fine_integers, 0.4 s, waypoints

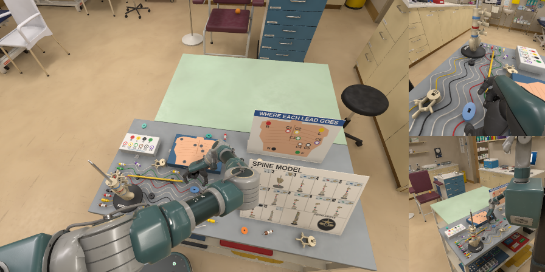R 338 -372 51, -42 25 -87, 50 87 1, 42, tips 15 7 118, 16 86 119, 6 43 74, -10 40 66, -22 39 60. Base. Camera -44 -329 969, 56 -15 -82, -33 -94 -5
33827,-37220,5092,-6792,-25483,-1918,4247,1499,733,11848,1554,8642,11938,630,4319,7404,-985,4028,6579,-2151,3876,5970,0,0,0

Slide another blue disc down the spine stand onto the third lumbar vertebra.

32921,-36020,544,-6796,-25489,-1913,4255,1539,744,11819,1557,8640,11942,632,4321,7415,-990,4033,6555,-2130,3871,5976,1,23,-2
